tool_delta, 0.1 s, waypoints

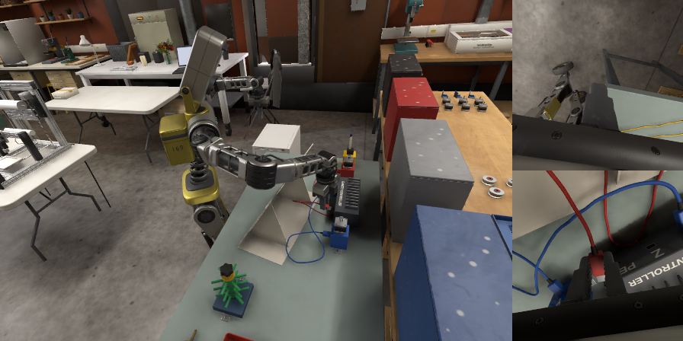R 195 756 808, 1 100 -2, 63 0 78, 17. L -42 656 1482, 0 100 1, 94 0 -34, 0. Base. Camera 1719, -6 57 82, 99 10 0

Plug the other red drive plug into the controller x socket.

R526573504500500499483 L499500501500499500500 B500500500
